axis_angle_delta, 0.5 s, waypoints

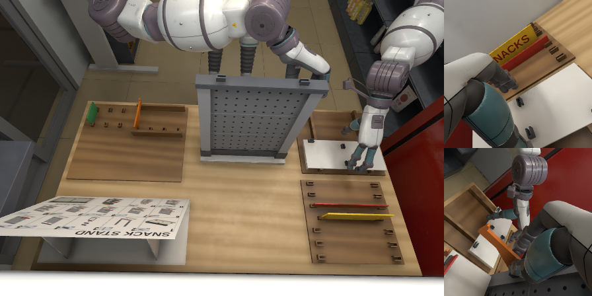R 656 153 1125, 33 7 -94, -1 100 7, 1, tips 22 47 154, 30 68 155, 5 69 154. L 700 382 933, 1 1 -100, -100 1 -1, 118, tips 21 13 152, 30 -123 156, 6 -129 154. Base. Camera 1081 -80 1639, -46 3 -89, -1 100 4

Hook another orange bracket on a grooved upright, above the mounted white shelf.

right position: 0.1 0.0 -1.0; gripper: 0.0; thumb: 0.2 1.7 -0.6; index: -0.1 -1.2 -0.4; middle: 0.0 -0.6 -0.3
left position: 0.0 0.0 0.0; gripper: 11.9; thumb: 0.0 0.0 0.0; index: 0.0 -0.5 -0.2; middle: 0.0 0.0 0.0
base: 0.0 0.0 0.0
